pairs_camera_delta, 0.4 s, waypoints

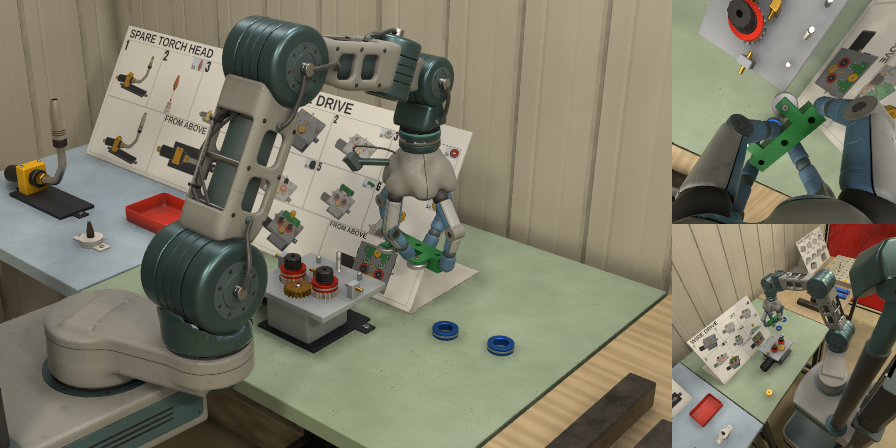R 123 33 1493, 2 90 42, 79 -28 54, 18, tips 0 -18 157, 62 0 157, 0 19 157, -61 0 157. Base. Camera 1631, -1 -91 -42

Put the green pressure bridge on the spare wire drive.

position x=-107 y=-21 z=+34 rotation rx=-0.5 ry=-8.5 rz=-3.4 grip=-15 thumb thumb_x=+0 thumb_y=+15 thumb_z=-8 index index_x=-26 index_y=+0 index_z=-3 middle middle_x=+0 middle_y=-24 middle_z=-13 ring ring_x=+25 ring_y=+0 ring_z=-3 | base forward=+0 left=+0 turn_left=+0.0
